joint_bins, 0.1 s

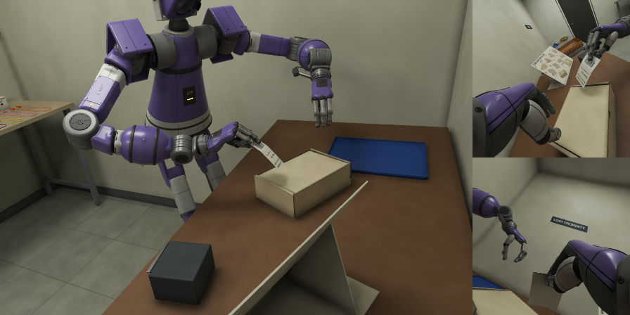R joints 62 52 -83 111 82 27 -19, 462 -7 202, 48 73 -49, 42 30 86, 0, tips 16 42 123, 17 52 125, 6 45 63, -10 43 56. L joints 62 68 -48 110 81 -46 -9, 495 226 209, 14 -12 -98, -73 66 -19, 29, tips 15 -25 124, 21 -69 126, 4 -69 125, -13 -70 122. Torso joints 488. Base. Camera 1226 -548 611, -77 47 -43, 56 82 -11

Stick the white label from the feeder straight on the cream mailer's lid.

125 115 128 132 165 146 80 0 128 128 128 128 128 128 128 128 128 128 128 128 135 119 127 112 140 113 103 78 128 128 128 128 128 128 128 128 128 128 128 128 128 128 128 128
